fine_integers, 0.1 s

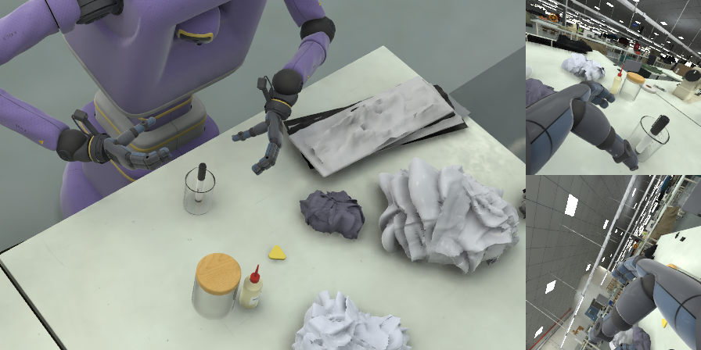R 436 -318 282, 29 89 34, 94 -34 8, 83, tips 17 -11 104, 26 92 107, 7 92 107. L 491 -89 132, -14 -84 -52, -99 17 0, 83, tips 17 11 104, 26 -92 107, 7 -92 107. Camera 1252 -972 1527, -39 49 -78, 65 75 15
43578,-31834,28220,-11106,-8850,-16896,8260,1665,-1081,10395,2632,9174,10676,718,9174,10676,49079,-8936,13210,14382,-17114,8076,8260,1705,1123,10393,2632,-9184,10668,718,-9185,10668

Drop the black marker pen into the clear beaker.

43578,-31861,28209,-11110,-8844,-16895,8260,1671,-1097,10390,2632,9198,10671,718,9198,10671,49176,-8240,13872,14367,-17115,8064,8260,1708,1143,10461,2632,-9180,10666,718,-9234,10661
